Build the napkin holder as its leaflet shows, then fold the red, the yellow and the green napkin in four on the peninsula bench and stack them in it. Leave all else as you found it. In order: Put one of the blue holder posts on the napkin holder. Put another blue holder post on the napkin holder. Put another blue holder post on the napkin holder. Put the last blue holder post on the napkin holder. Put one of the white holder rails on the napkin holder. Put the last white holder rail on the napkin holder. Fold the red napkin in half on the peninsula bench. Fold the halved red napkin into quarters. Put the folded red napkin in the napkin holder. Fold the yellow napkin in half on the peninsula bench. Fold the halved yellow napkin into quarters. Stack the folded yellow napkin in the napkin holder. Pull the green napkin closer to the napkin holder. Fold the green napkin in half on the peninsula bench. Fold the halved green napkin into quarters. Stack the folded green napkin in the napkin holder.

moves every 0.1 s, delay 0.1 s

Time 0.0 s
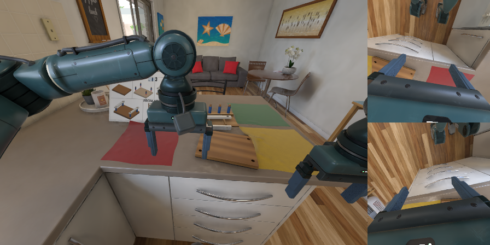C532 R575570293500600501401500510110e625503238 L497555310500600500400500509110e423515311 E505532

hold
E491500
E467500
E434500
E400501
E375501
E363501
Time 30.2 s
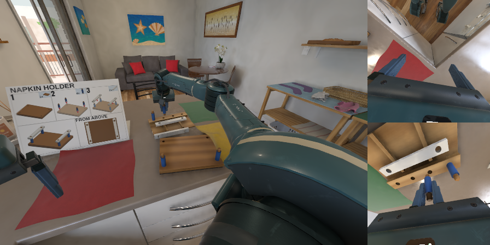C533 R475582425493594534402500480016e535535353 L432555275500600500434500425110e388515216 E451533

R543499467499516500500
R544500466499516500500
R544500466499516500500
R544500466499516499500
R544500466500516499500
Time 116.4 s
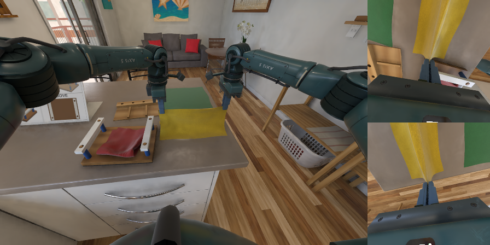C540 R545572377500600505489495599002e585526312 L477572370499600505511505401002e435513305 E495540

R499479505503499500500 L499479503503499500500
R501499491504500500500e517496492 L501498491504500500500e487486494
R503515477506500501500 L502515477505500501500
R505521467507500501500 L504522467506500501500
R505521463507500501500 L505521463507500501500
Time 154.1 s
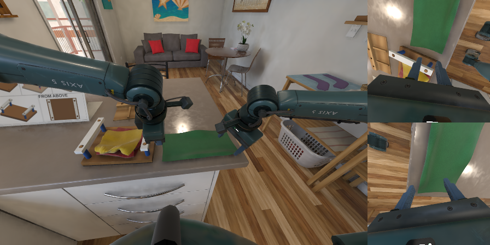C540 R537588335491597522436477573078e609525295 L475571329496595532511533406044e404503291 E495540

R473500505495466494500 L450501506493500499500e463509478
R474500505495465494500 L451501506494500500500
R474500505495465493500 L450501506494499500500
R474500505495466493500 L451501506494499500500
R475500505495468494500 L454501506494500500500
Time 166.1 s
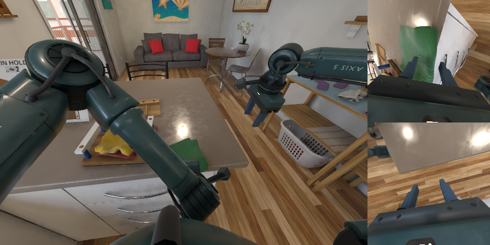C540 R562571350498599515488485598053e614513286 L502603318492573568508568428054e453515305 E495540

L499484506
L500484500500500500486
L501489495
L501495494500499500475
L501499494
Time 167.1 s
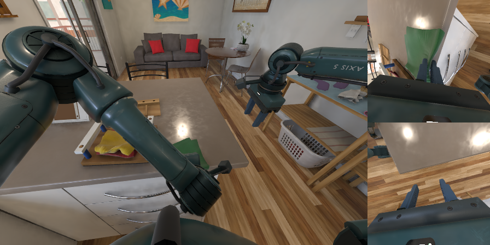C540 R562571350498599515488485598053e614513286 L502598316492573568509568428003e453512304 E495540

hold
L501500499
hold
hold
hold
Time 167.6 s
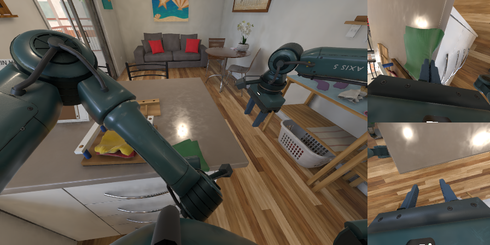C540 R562571350498599515488485598053e614513286 L502598315491573568509568428003e453512304 E495540

L499490509497500500500
L497479519493500499500
L495469529490500498500
L495463534488500498500
L495459537486500499500
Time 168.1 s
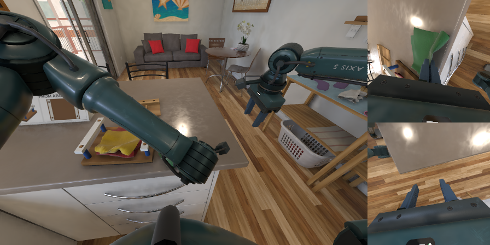C540 R562571350498599515488485598053e614513286 L501586326493582557510558419003e439506303 E495540

L495458538486500499500
L495458538487500498500
L495458537487500498500
L495459537486501498500
L495460537486501499500
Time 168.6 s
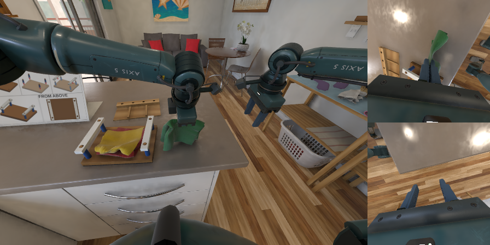C540 R562571350498599515488485598053e614513287 L498564345496594535512535407003e430503301 E495540

L493461537486500499500
L489463536486500499500
L476471532490502499500
L462480528494503499500
R500500500 L450490523497504500500
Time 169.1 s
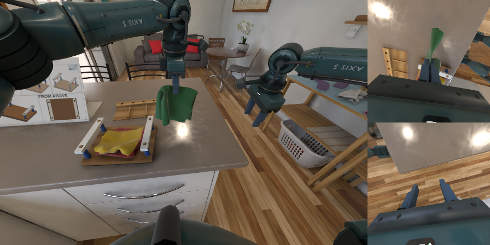C540 R562571350498599515488485598053e614513286 L488547362499599514510514401003e436505302 E495540

L446497518498504500500
L446500515498504500500
L446500515498504500500
L446500515499504501500
L446501514499504501500
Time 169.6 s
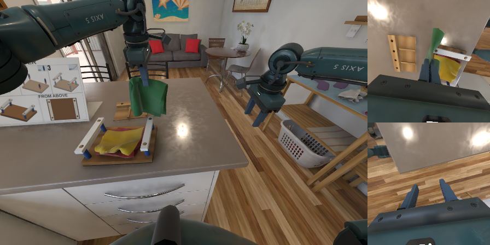C540 R562571350498599515488485598053e614513286 L460546371500599511502511401003e424508301 E495540

L449505511498504500500
L454510507499503500500
L467518497502501501500
L481526485504500501500e458505484
L492526475507500500500e452503476
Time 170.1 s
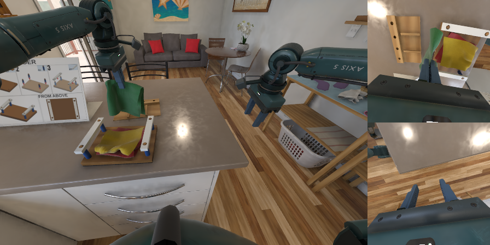C540 R562571350498599515488485598053e614513286 L440553372499599513498513401003e409512298 E495540

L498522470511500499500
L500521466513500499500
L501523463515501499500
L501526462515501500500
L502528463513501500500
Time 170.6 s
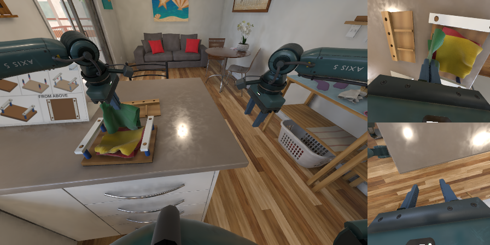C540 R562571350498599515488485598053e614513286 L439566355500593537498537407003e385515281 E495540

L502529465512501499500
L501529466511501499500
L501527468510500500500
L501524472509500500500
L500519477507500500500
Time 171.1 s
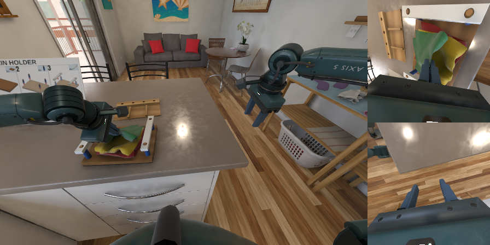C540 R562571350498599515488485598053e614513286 L439581338501584555498555416003e374524269 E495540

L500514482504500500500e493507490
L500509488502500500500e496502494
hold
hold
L500500500
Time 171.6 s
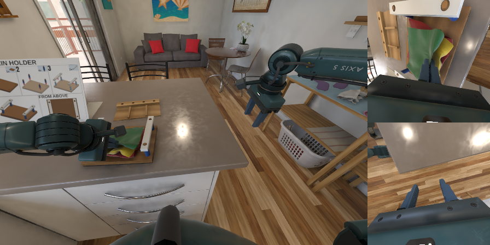C540 R562572350498599515488485598053e614513286 L439585332501581558499558419003e373526266 E495540

hold
L500499500500501500520
hold
L500500500500500500500
hold
L500499499
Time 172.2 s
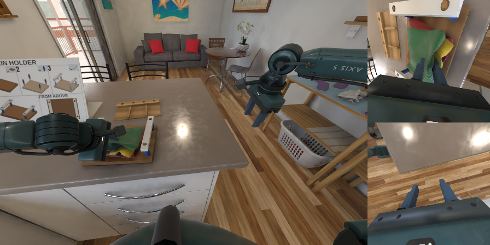C540 R562572350498599515488485598053e614513286 L439585332501581558498558419023e372526266 E495540

L500493492
L499485485499500500500
L499480485493500500500
L499476491485499501540
L500474494479500501540
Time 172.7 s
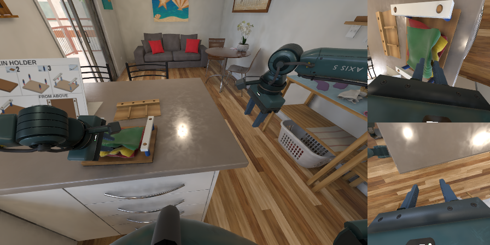C540 R562571350498599515488485598053e614513287 L438577327501587549498549413028e372522264 E495540

L500472492478500500540
L500469480485500500540
L500467467494500500540e497487485
L500468460499500500535e493490477
L500470461e492493477
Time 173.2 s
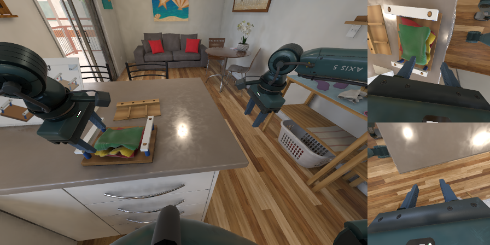C540 R562571350498599515488485598053e614513287 L438560314501595530498530405073e373514261 E495540

L499478470e495495483
L499486481
L500493490
hold
hold
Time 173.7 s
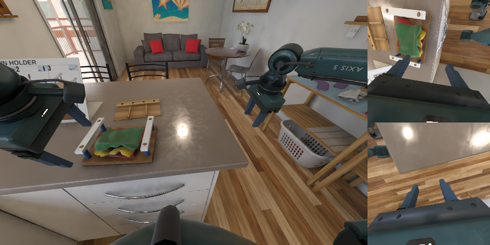C540 R562571350498599515488485598053e614513286 L438553305501595530498530405090e371513255 E495540

hold
L500504506498508501478
L499508512497517503500
L499513517496526504500
L499515520495532505500
L498516522495534505500
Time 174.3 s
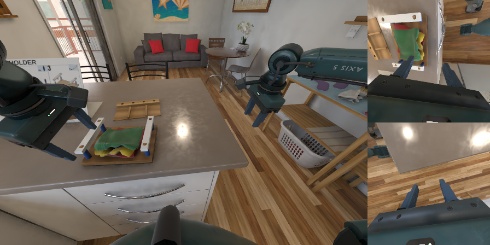C540 R562571350498599515488485598053e614513286 L438557310504597524470524408068e372515260 E495540

L498516522495535505500e507503516
L497516522494535505500e508501517
L497516522494535506500
L497516522495535506500
L497516521495535505500
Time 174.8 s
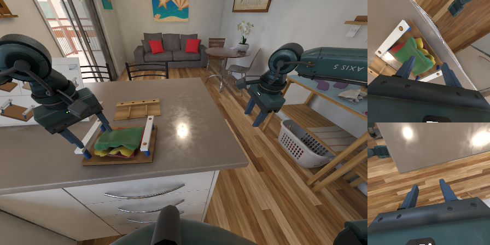C540 R562571350498599515488485598053e614513286 L437565322505599510419510442068e376517270 E495540

L497515521495535505500
L497516519495533505500
L498518515496524504500
L498522509498514502500e506503509
L499526504500506501500e502507505
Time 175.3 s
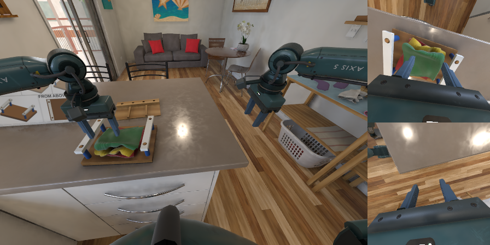C540 R562571350498599515488485598053e614513286 L435574331500600500400500491068e382520279 E495540

L500528501e500510503
L500530500e499512502
L500530500e499512502
L500526499e500509502
L500521499
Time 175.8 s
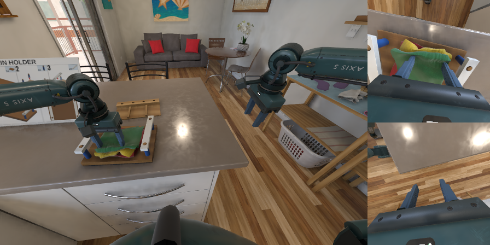C540 R562571350498599515488485598053e614513286 L435590332500600500400500494068e382525280 E495540

L500512500
hold
hold
hold
L500489500
L500475500
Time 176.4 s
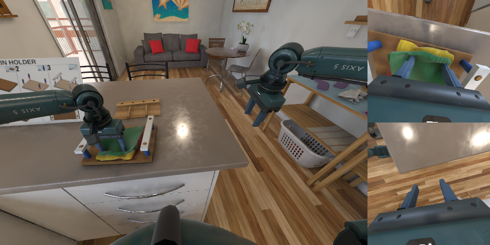C540 R562571350498599515488485598053e614513286 L435593332500600500400500494068e382526280 E495540

L500460501
L500452499500500500532
L498451490
L496457479
L493466467e486489476
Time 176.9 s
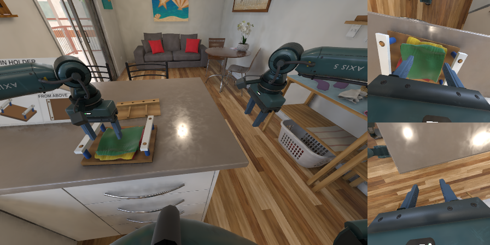C540 R562571350498599515488485598053e614513286 L435571329500600500400500494084e380518275 E495540

L491473458e483492470
L491477455e483496468
R500500500 L491479457e485500470
L493484467e489501477
L496490479e493500485
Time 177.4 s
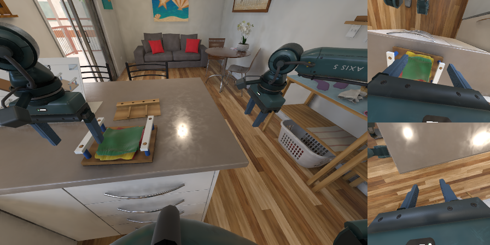C540 R562571350498599515488485598053e614513286 L430558308500600501400500494100e372516260 E495540

L498496490
hold
hold
hold
hold
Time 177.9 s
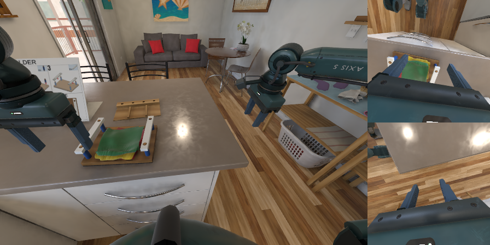C540 R562571350498599515488485598053e614513286 L429556304500600500400500494100e371516259 E495540

hold
hold
hold
hold
hold
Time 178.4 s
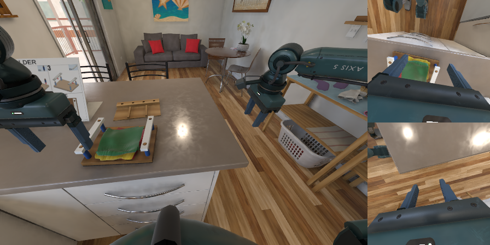C540 R562571350498599515488485598053e614513286 L429556304500600500400500494100e371516259 E495540

done
